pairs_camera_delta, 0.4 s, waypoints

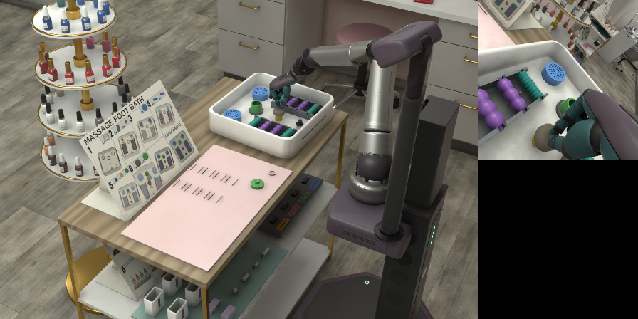R 148 -202 2575, 0 80 60, -98 -13 18, 0, tips 14 37 125, 17 49 125, 6 44 74, -10 40 66, -22 39 60. Base. Camera 1474, 0 -80 -60

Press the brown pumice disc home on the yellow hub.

position x=+1 y=+7 z=+4 rotation rx=+0.0 ry=+0.0 rz=-0.1 grip=+1 thumb thumb_x=+2 thumb_y=+18 thumb_z=-7 index index_x=+2 index_y=-14 index_z=-6 middle middle_x=+0 middle_y=+0 middle_z=-3 ring ring_x=+0 ring_y=+0 ring_z=-3 little little_x=+1 little_y=+1 little_z=-2 | base forward=+0 left=+0 turn_left=+0.0
